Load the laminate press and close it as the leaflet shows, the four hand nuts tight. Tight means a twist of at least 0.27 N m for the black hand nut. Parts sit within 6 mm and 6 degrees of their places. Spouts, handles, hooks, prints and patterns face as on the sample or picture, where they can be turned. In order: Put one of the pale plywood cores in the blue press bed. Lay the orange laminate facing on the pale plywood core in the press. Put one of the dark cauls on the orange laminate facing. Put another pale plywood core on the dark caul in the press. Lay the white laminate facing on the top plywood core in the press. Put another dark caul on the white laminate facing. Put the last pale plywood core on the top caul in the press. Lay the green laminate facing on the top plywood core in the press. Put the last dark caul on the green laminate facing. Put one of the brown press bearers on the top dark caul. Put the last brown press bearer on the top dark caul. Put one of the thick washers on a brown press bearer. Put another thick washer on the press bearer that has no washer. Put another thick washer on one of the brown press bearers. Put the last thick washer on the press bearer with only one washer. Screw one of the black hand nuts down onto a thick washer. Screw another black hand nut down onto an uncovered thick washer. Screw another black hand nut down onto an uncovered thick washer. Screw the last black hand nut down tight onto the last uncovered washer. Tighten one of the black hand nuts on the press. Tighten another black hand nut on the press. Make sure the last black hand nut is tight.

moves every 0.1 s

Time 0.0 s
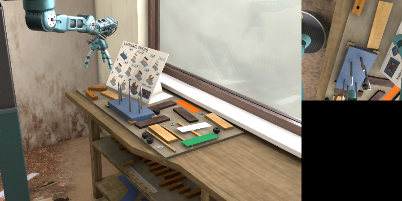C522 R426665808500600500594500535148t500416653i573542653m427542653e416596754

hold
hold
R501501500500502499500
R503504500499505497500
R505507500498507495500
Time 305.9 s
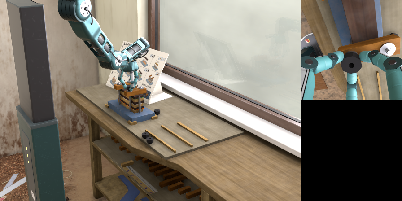C522 R471681758500600500599500484033t500475653i521512653m478512653e453626698

R500499500t500505498i493496497m506497498
Rt500510495i487493493m512493494
Rt500515493i483490490m516491491
R499499500499504500500
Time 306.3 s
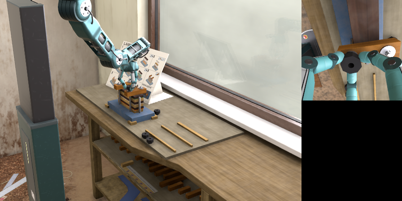C522 R471681758500600500599500487030t500476652i519511652m480511652e454625699

R500499500499523499500
R500499500500544499500
R500499500501555500500t500513495i485491492
R500499500501557500500
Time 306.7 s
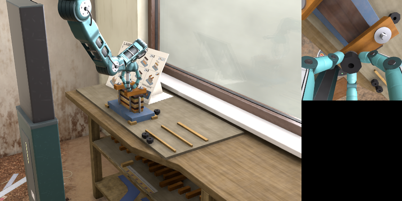C522 R471682757500600499572500431029t500476652i519511652m480512652e450631692

R499499500500557500500
R499499500500556500500
R499499501500556500500
R499499501501553499500t500510496i488493494m511493494
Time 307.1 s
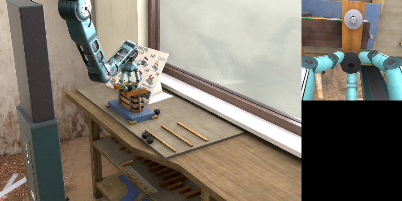C522 R471682757499600499499499400029t500476652i519511652m480512652e442638684

R500499501501535499500t500503499i496497499m504498499
R500499501500512500500t500499500i501500500m499500500
R500499501500485500500t500498500
R501500501500465500500t500498500i501501500m499501500
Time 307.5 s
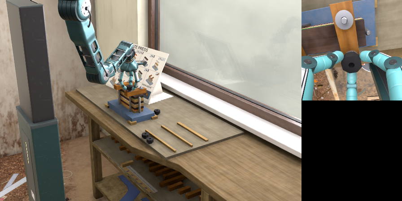C522 R471681757500600500494500400034t500475652i522513653m478512653e439639682

R501500500499455500500t500498500i501501499m498501500
R500500500499454500500t500498500m498501500
R500500500500454500500m498501499
R500500500500454501500
